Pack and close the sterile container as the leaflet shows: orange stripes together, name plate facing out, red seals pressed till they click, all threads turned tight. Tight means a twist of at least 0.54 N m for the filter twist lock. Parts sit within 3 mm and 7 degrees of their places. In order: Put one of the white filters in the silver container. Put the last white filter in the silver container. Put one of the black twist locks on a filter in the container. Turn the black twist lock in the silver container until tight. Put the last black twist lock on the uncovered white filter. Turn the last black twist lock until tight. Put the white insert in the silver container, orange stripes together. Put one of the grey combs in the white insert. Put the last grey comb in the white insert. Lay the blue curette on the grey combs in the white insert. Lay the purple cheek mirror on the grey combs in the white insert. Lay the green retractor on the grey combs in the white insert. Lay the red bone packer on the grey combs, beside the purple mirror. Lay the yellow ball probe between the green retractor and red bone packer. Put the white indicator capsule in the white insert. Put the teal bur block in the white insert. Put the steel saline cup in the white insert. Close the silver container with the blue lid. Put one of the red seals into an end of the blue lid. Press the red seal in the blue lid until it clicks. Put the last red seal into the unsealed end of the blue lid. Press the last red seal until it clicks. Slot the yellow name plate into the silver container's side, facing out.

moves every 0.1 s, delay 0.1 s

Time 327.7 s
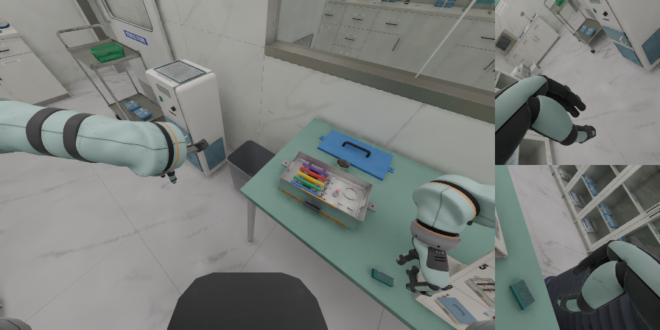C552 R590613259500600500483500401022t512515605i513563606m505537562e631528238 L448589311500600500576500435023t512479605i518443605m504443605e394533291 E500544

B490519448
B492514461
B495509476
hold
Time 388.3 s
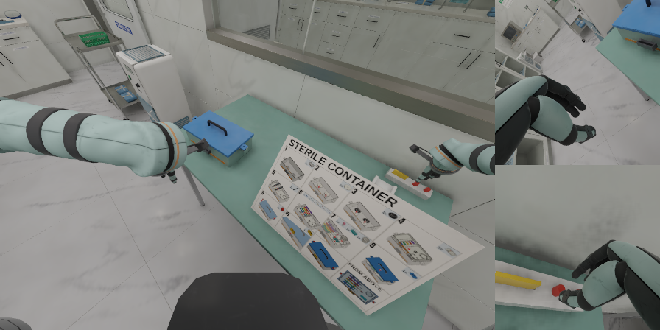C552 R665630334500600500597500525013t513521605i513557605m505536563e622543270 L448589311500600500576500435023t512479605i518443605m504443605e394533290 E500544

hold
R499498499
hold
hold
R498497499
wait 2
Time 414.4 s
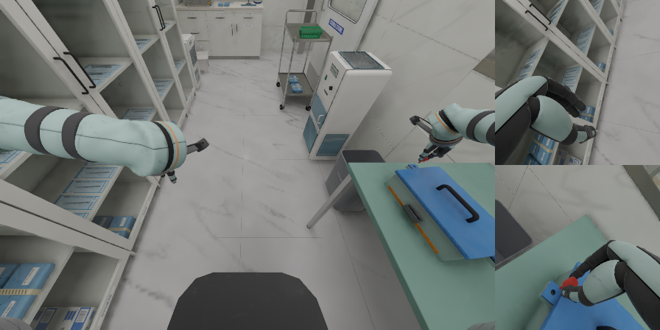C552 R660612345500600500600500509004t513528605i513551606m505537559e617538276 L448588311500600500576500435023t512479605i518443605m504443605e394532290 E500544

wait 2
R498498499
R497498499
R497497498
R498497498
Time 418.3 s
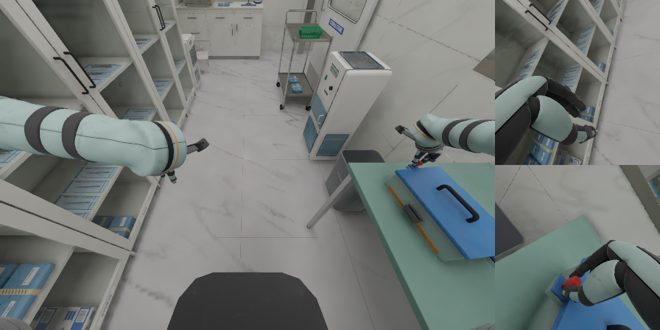C552 R659620345509599494599491510003t513528605i513551606m505537559e614542281 L449588311500600500576500435023t512479605i518443605m504443605e394532290 E500544

R498499499
R498500498
R499500498
R499500499
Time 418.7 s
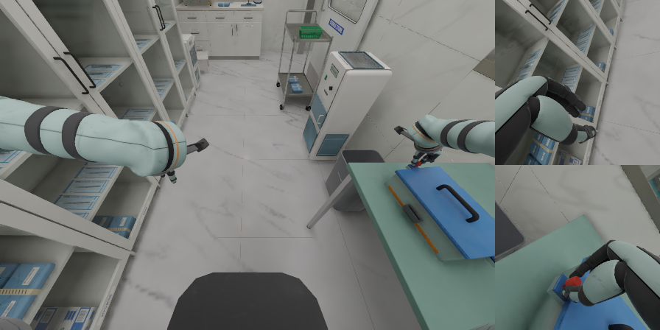C552 R659620345509599494599491510003t513528605i513551606m505537559e614543281 L449588311500600500576500435023t512479605i518443605m504443605e394533290 E500544

R499500499
R499500499
hold
R500500499
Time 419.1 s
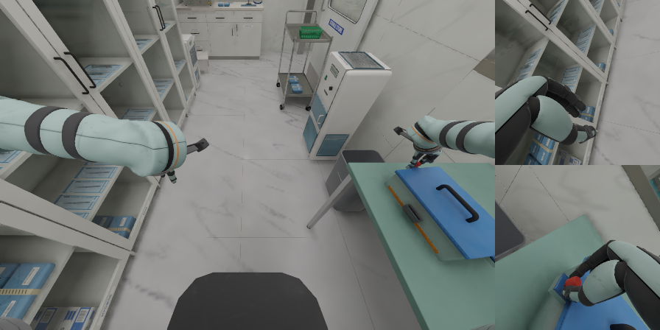C552 R659621345509599494599491510004t513528605i513551606m505537559e614543281 L449588311500600500576500435023t512479605i518443605m504443605e394533290 E500544

hold
hold
Rt500502499i500497499m500500499
Rt499500500i500501500m500500501
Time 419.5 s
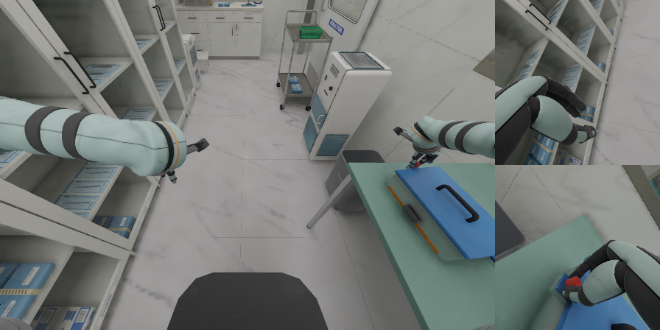C552 R659621345509599494599491510004t513527605i513551606m505537559e614544281 L449588311500600500576500435023t512479605i518443605m504443605e394533290 E500544

Rt500499500m500500501
Rt500499500i500502500m500500501
Rt501498500i500502500m500500499
Rt500496500i499503500m500500499
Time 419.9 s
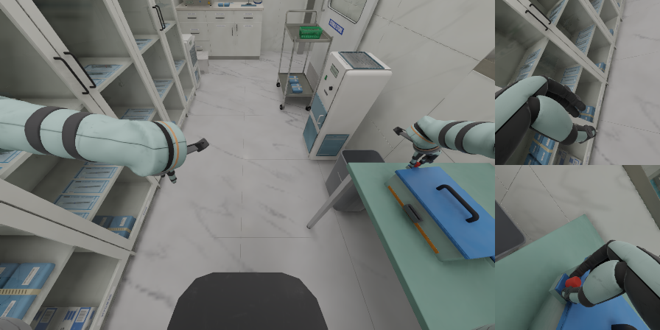C552 R659621345509599494599491510006t512526605i513553606m505537560e613544281 L449588311500600500576500435023t512479605i518443605m504443605e394533290 E500544

Rt500493500i499505500m500500501
Rt500493500i500503499
Rt500493500m500500502
hold
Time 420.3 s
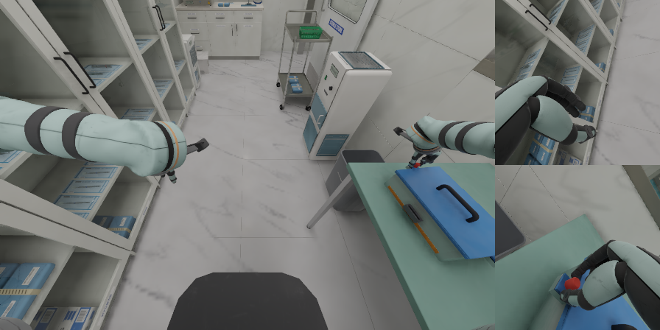C552 R659622345509599494599491510013t512522605i513557606m506537560e613544281 L449588311500600500576500435023t512479605i518443605m504443605e394533290 E500544

Rt501501500m500500501
Rt501503500
R499496498t500503500
R499494498
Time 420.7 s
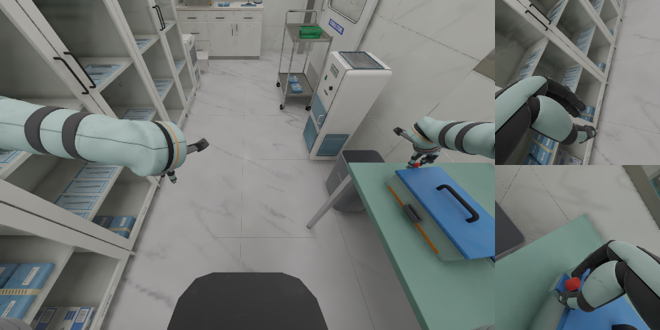C552 R659621345509599494599491510014t513521604i513557605m506537562e613544281 L449588311500600500576500435023t512479605i518443605m504443605e394532290 E500544

R499491499
R498488499
R498489499
hold
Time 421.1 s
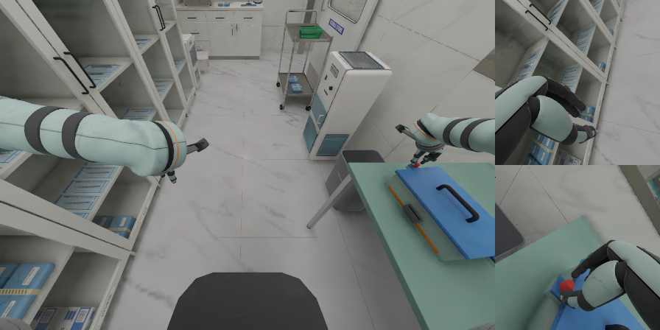C552 R659618345509599494599491510013t513522604i513557605m506537562e614542280 L448588311500600500576500435023t512479605i518443605m504443605e394532290 E500544

hold
hold
R504494499
R509490499
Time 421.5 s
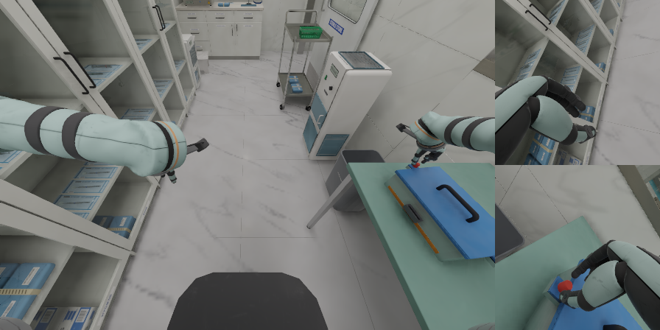C552 R659617345509599494599491510013t513522604i513557605m506537562e614541280 L449588311500600500576500435023t512479605i518443605m504443605e394533290 E500544

R511493499
R510497499
R505501499
R501504499
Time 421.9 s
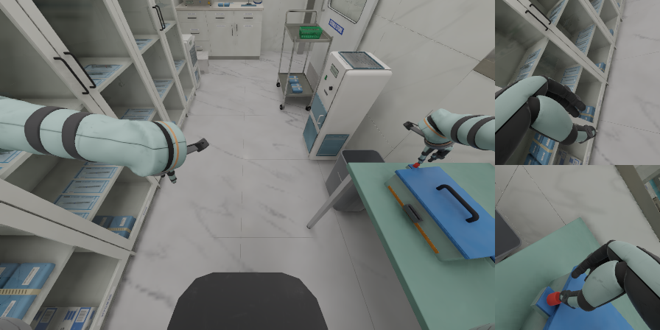C552 R664616345509599494599492509013t513522604i513557605m506537562e614542280 L449588311500600500576500435023t512479605i518443605m504443605e394533290 E500544

R499503499
R499504498
R500505498
R500507499
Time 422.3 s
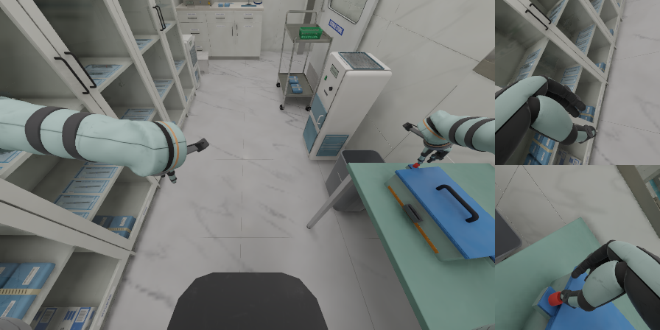C552 R664617345509599494599491510011t512523604i513557605m506537562e614544281 L449588311500600500576500435023t512479605i518443605m504443605e394533290 E500544

R501508499
R501509499t501498501
hold
hold
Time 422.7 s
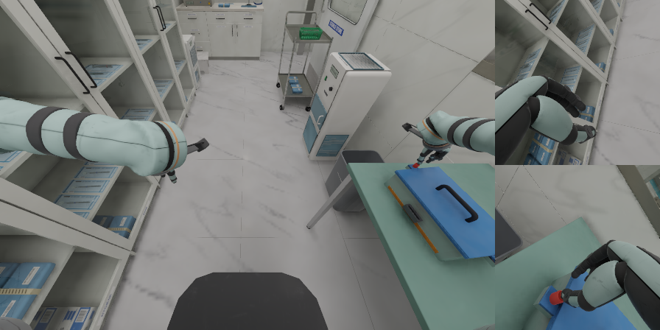C552 R665617346509599494599492510010t512525603i513557605m506537562e615544282 L449589311500600500576500435023t512479605i518443605m504443605e395533291 E500544

Rt501496502
Rt501495502
hold
R502509498t502493502
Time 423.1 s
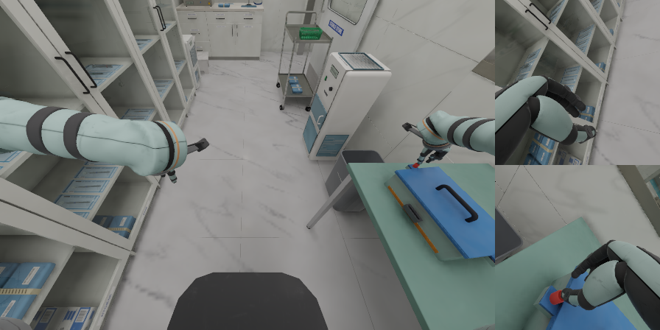C552 R665617346509599494599492510009t512525604i513557605m506537562e615544282 L449589311500600500576500435023t512479605i518443605m504443605e395533291 E500544

hold
Rt501492502
R502510499
R502512499
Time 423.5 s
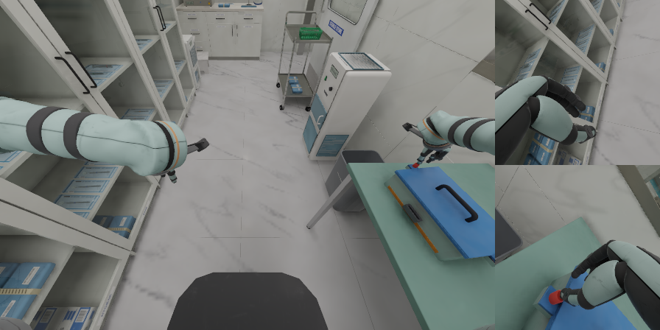C552 R665617346509599494599492510010t513524604i513557605m506537562e615544282 L449589311500600500576500435023t512479605i518443605m504443605e395533291 E500544

Rt501492501
hold
Rt501491501
Rt500491502
hold
Rt500491502
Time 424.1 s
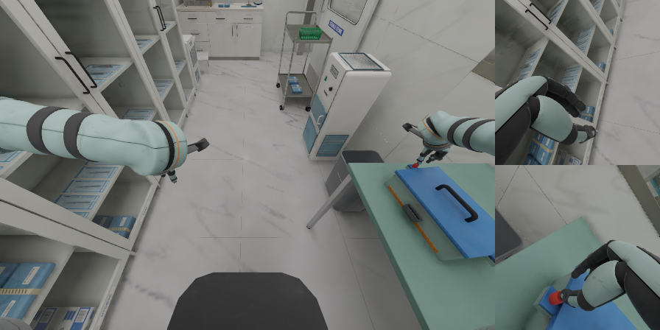C552 R665617346509599495599492509011t513523604i513557605m506537562e615545282 L449589311500600500576500435023t512479605i518443605m504443605e395533291 E500544

R501510499t500490502
R501504499
R501498499
R500492499t500490501
R499487498
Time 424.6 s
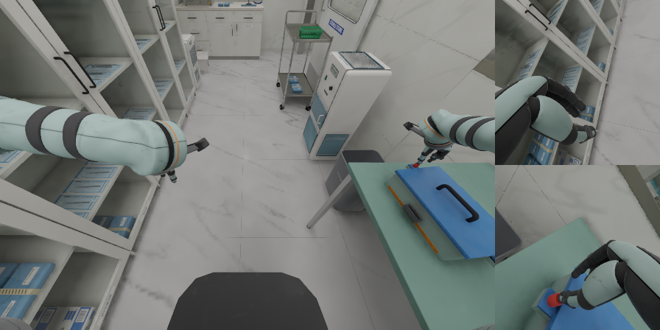C552 R664616345509599494599492510016t513518606i513557605m506537562e614543281 L448588311500600500576500435023t512479605i518443605m504443605e394533290 E500544

R498488497t500502499
Rt500507499
Rt500507499
hold
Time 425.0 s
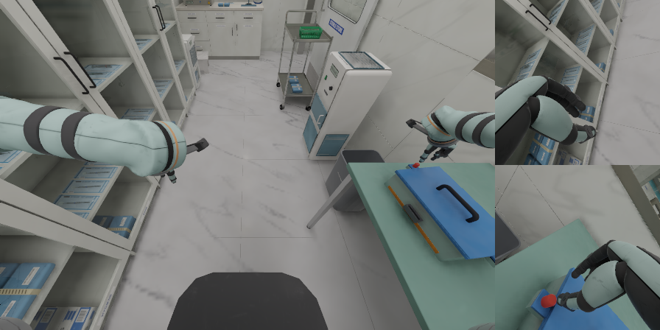C552 R664613345509599494599491510016t513518605i513557605m506537562e615541280 L449588311500600500576500435023t512479605i518443605m504443605e394532290 E500544

hold
hold
Rt500501500
hold
hold
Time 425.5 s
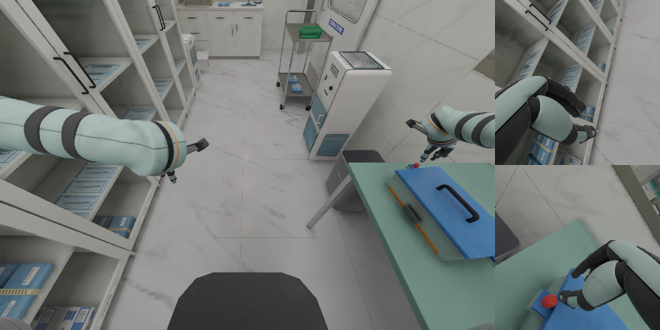C552 R664614345509599494599491510013t513521605i513557605m506537562e614541280 L449588311500600500576500435023t512479605i518443605m504443605e394532290 E500544

R499499499
hold
hold
R499486498502500503500
R500475498503501505500
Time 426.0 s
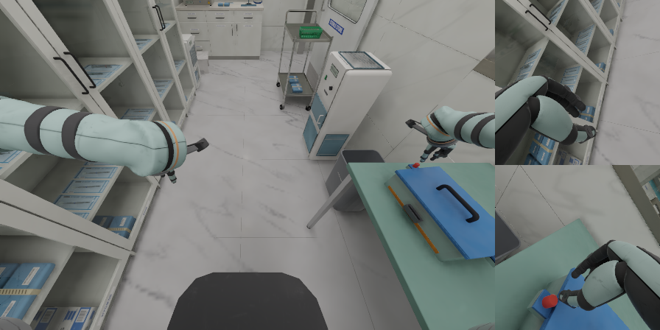C552 R664614345509599494599491510013t513522605i513557605m506537562e614541280 L448588311500600500576500435023t512479605i518443605m504443605e394532290 E500544

R500472498504501506500
R499475498504500505500
R499485498502500503500
R500494499
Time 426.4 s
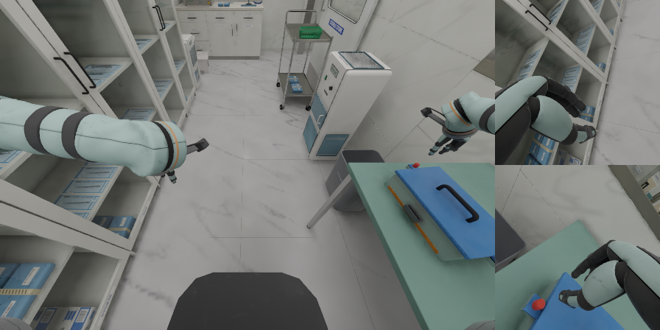C552 R664604345501600499600499509013t513522605i513557605m506537562e617535275 L448588311500600500576500435023t512479605i518443605m504443605e394532290 E500544

R499498499500500500500
hold
hold
hold
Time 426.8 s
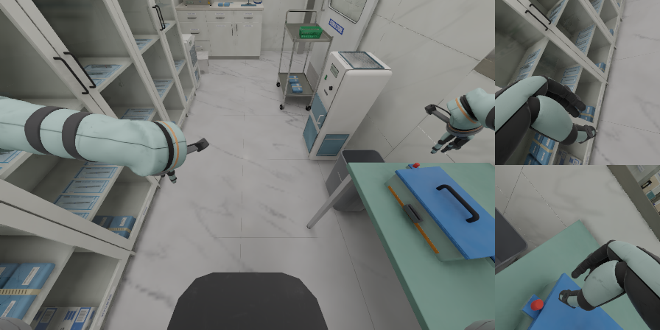C552 R664603345500600500600500509013t513522605i513557605m506537562e617535275 L449588311500600500576500435023t512479605i518443605m504443605e394533290 E500544

hold
B497498497
B489492488
B477483475
B466475464
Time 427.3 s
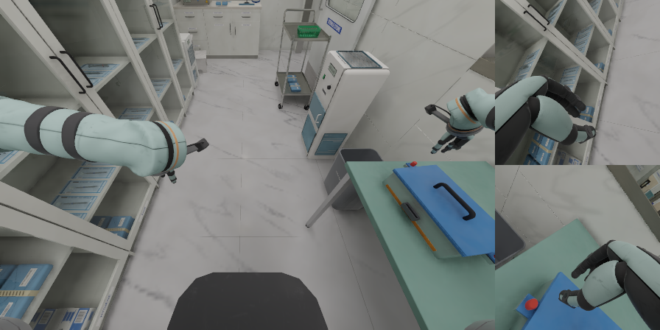C552 R665602344501600499600499509013t513522605i513557605m506537562e619534273 L449589310500600499576499435023t512479605i518443605m504443605e395532288 E500544

B458470457
B453468452
B454468452
B458470456
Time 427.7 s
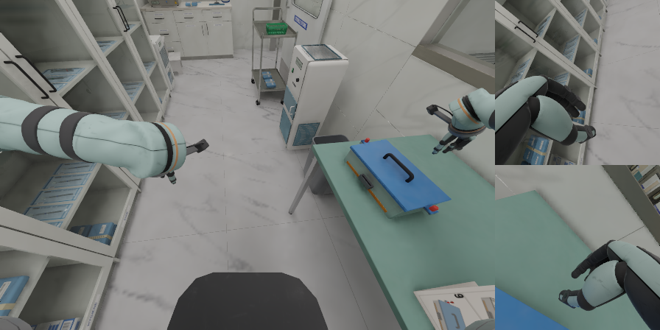C552 R664603344500600500600500509013t513522605i513557605m506537562e617534274 L448588310500600500576500435023t512479605i518443605m504443605e393532289 E500544

B466476464
R495498503 B476483474
B489492487
B494494492
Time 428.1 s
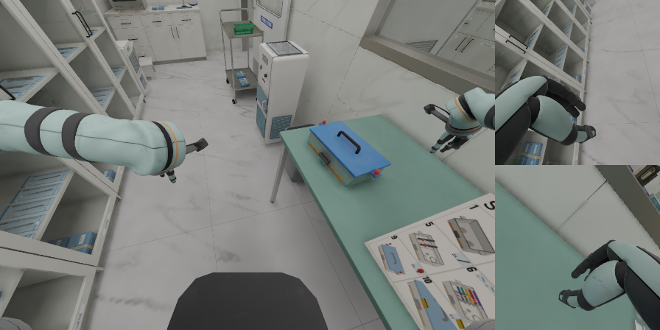C551 R663603346500600500600500509013t513522605i513557605m506537562e615535277 L448588312500600500576500435023t512479605i518443605m504443605e391533291 E500544

B490487486
B482475474
B473466462
B467459455
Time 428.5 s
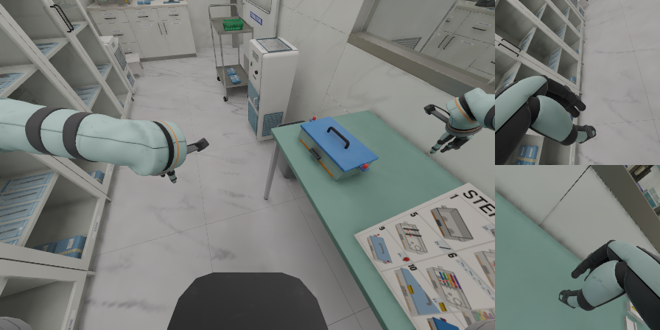C552 R665601344502600499600499509013t513522605i513557605m506537562e621534272 L450589310501600499576498435023t512479605i518443605m504443605e398532287 E500544

B465456451
B466457452
B469462457
B475469466
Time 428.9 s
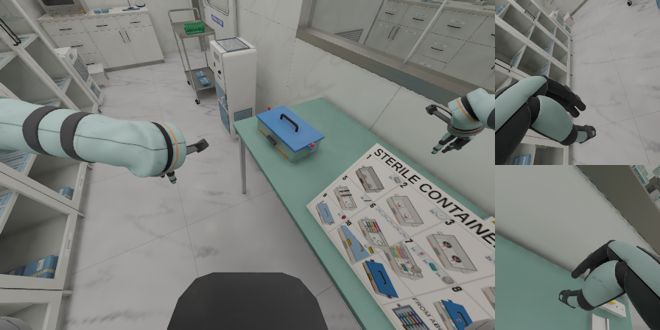C552 R664603345500600500600500509013t513522605i513557605m506537562e615534275 L448588311499600500576501435023t512479605i518443605m504443605e392532291 E500544

B484479477
B493491489
hold
hold
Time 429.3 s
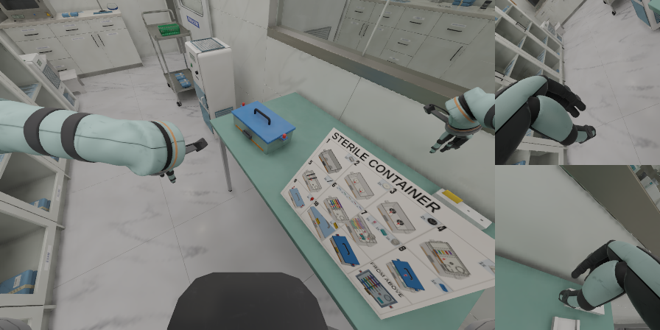C552 R663603346500600500600500509013t513522605i513557605m506537562e615535277 L447588312499600500576500435023t512479605i518443605m504443605e391533291 E500544

hold
hold
hold
hold
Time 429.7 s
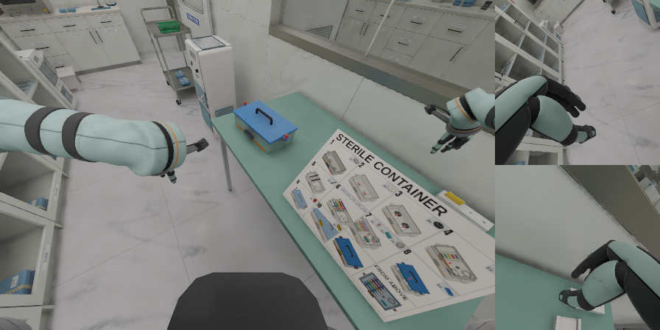C552 R664602345501600499600500509013t513522605i513557605m506537562e618535274 L449589311500600499576499435023t512479605i518443605m504443605e395532289 E500544

hold
hold
R493497490499499500500
R490498477499497500500
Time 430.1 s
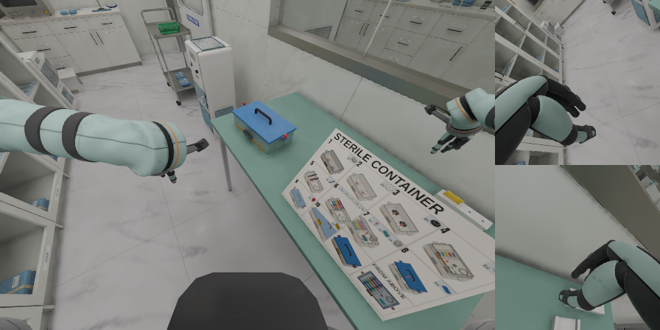C552 R664603345500600500600500509013t513522605i513557605m506537562e617535275 L448588311500600500576500435023t512479605i518443605m504443605e393533290 E500544

R487498465498495500500
R486498456496493499500
R491498451495491499500
R499498451493489499500
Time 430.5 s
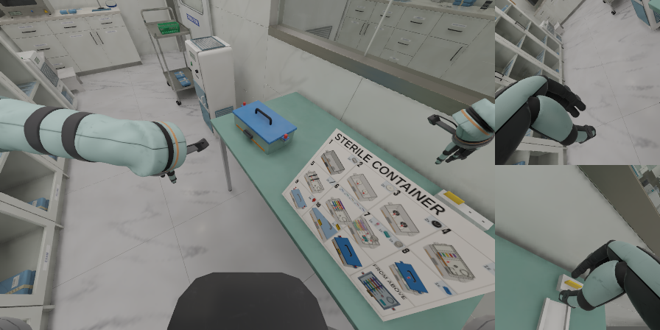C552 R659603331502600496599499516013t513522605i513557605m506537562e624528261 L448588311500600500576500435023t512479605i518443605m504443605e394532290 E500544

R518499462492487499500
R537501477493486499500
R547505493494488498500
R548509505495490498500
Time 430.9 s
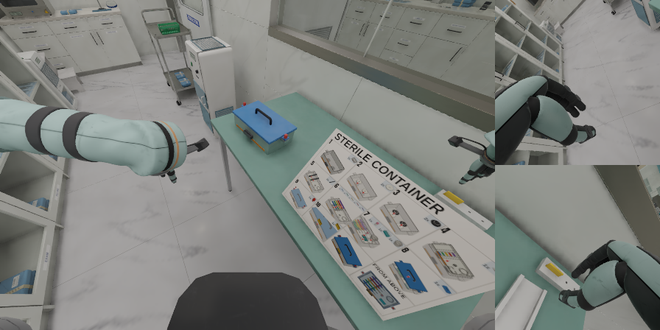C552 R667603315505599487594500535013t513522605i513557605m506537562e629527246 L449588311500600500576500435023t512479605i518443605m504443605e394533290 E500544

R543518510496493498500
R535527511498495498500
R519535507
R505539502
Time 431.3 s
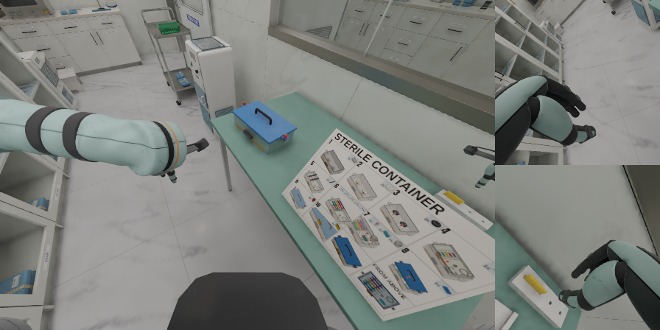C552 R686612318509598481589501545013t513522605i513557605m506537562e627535258 L448588311500600500576500435023t512479605i518443605m504443605e393533290 E500544

R500533499
R499523499
R498511499
hold
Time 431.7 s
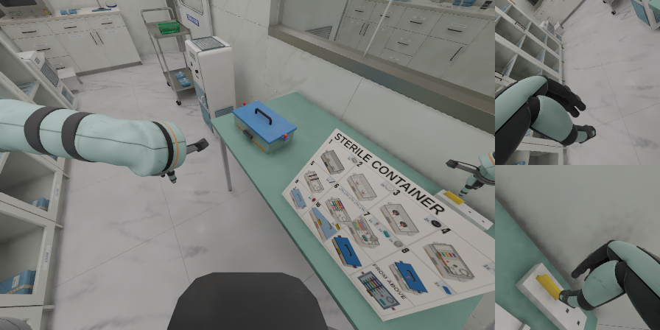C552 R688627319509598481589500546013t513522605i513557605m506537562e625545264 L448588311500600500576500435023t512479605i518443605m504443605e393533290 E500544

hold
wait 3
R499497499
hold
hold
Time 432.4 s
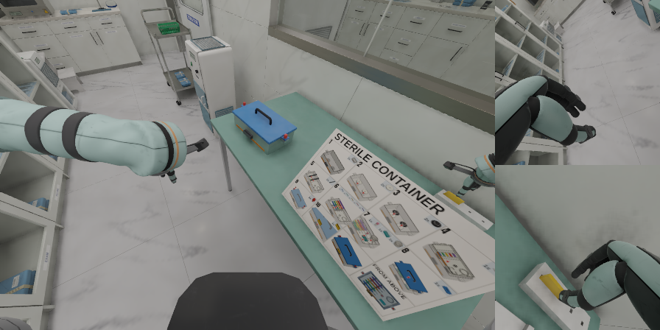C552 R688628319510598482589500546013t513522605i513557605m506537562e625546264 L448588311500600500576500435023t512479605i518443605m504443605e394533290 E500544

hold
R500505498500499500500
R501511498
R500511498
R499509498
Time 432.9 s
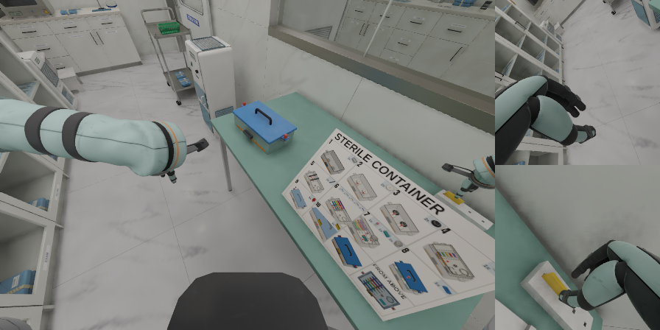C552 R688631319510598482589500546013t513522605i513557605m506537562e625548265 L448588311500600500576500435023t512479605i518443605m504443605e394533290 E500544

R498507499
R498505499
R499502499
hold
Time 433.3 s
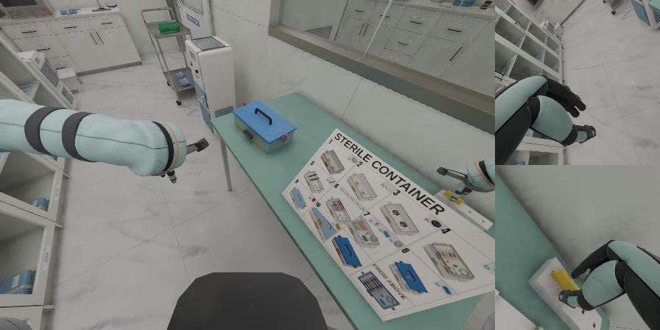C552 R688635318510598481589500546013t513522605i513557605m506537562e624552266 L448588311500600500576500435023t512479605i518443605m504443605e393533290 E500544

hold
Rt500503500i500498500
Rt500505500i500496500
Rt500505500i500496500
Rt500505500i500496500
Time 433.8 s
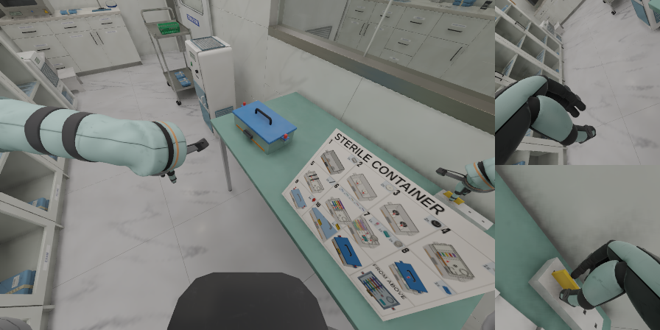C552 R688635318510598482589500546009t513524605i513555605m506537562e624552266 L448588311500600500576500435023t512479605i518443605m504443605e394533290 E500544

Rt500505500i500496500
Rt499505500i500496500
Rt499505500i500495500
Rt500505500i501495500
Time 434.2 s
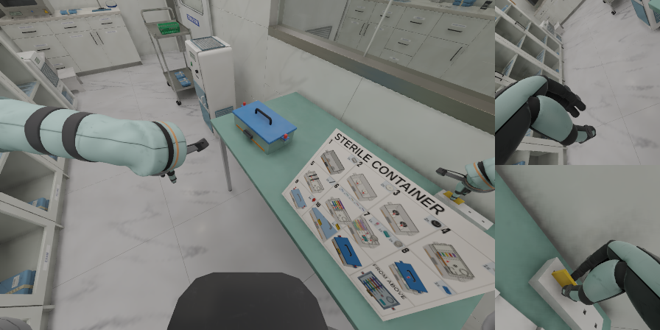C552 R688635318510598482589500546001t513530605i513551605m506537562e624552266 L448588311500600500576500435023t512479605i518443605m504443605e394533290 E500544

Rt500506500i500495500
Rt500502499i500498499
Rt501506498i501494498m500500499
Rt501506497m500500497
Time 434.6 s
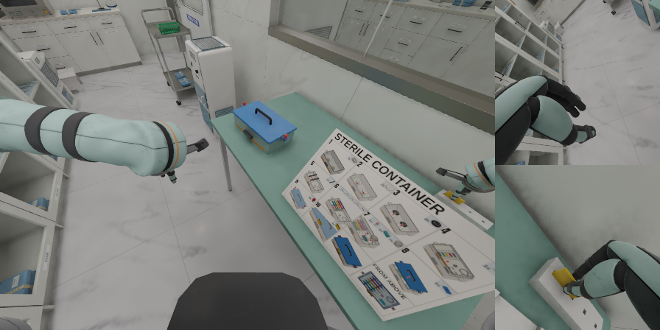C552 R688635319510598482589500546000t512533605i513548606m506537562e624552266 L448588311500600500576500435023t512479605i518443605m504443605e394533290 E500544

Rt501507498i501494498
Rm500500497
Rm500500497
hold
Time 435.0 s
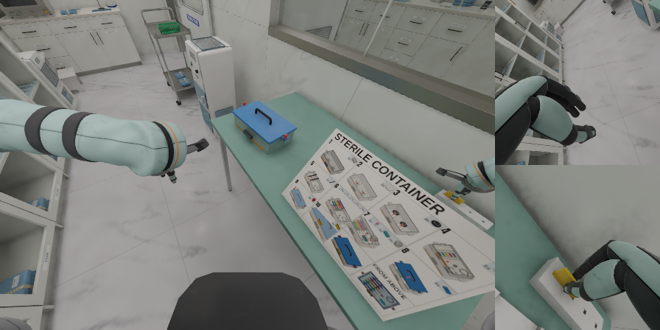C552 R688635318510598482589500546000t513534605i513547605m506537559e624552266 L448588311500600500576500435023t512479605i518443605m504443605e394533290 E500544

hold
R499488499
R499477499
R498465499
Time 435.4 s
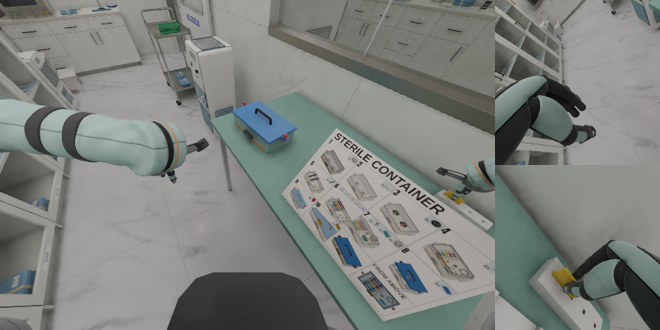C552 R688634318510598481589500547000t513534605i513547605m506537557e624551266 L448588311500600500576500435023t512479605i518443605m504443605e393533290 E500544

R498457499
R498452498
R499450498
R499453499
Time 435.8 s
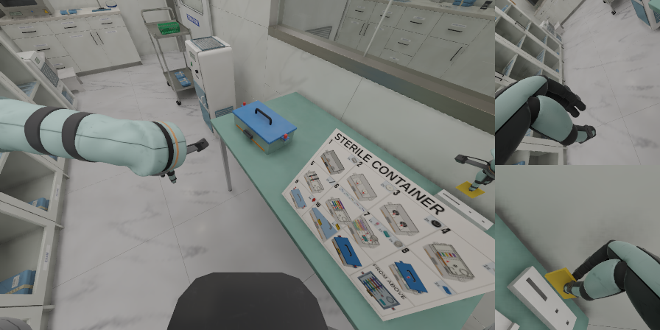C552 R688617318510598482589500547000t513534605i513547605m506537557e626539260 L448588311500600500576500435023t512479605i518443605m504443605e393533290 E500544

R499458499
R499467499
R498477499
R499487499
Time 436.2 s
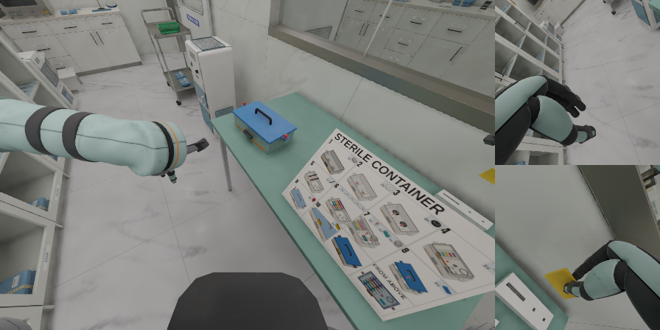C552 R688599318510598482589500547000t513534605i513547605m506537557e627531255 L448588311500600500576500435023t512479605i518443605m504443605e394533290 E500544

hold
hold
hold
B501504502
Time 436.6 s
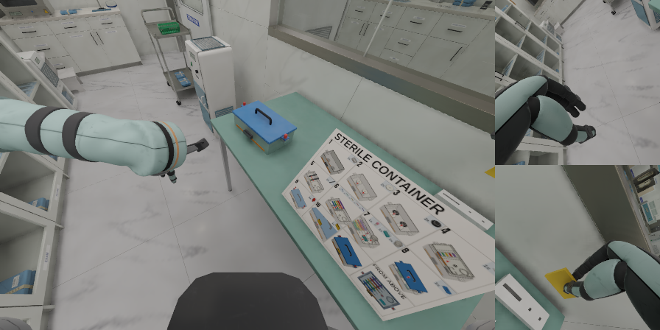C552 R688596318510598482589500546000t513534605i513547605m506537557e627530254 L448588311500600500576500435023t512479605i518443605m504443605e394533290 E500544

B505515510
B509530519
B513542526
B515548530
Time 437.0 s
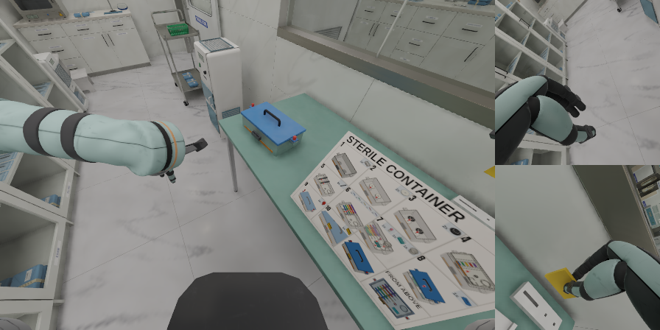C552 R687598319509598482589501546000t513534605i513547605m506537557e626530253 L447588312499600500576501435023t512479605i518443605m504443605e392533291 E500544

B514547531
B512540526
B509528518
B504513509
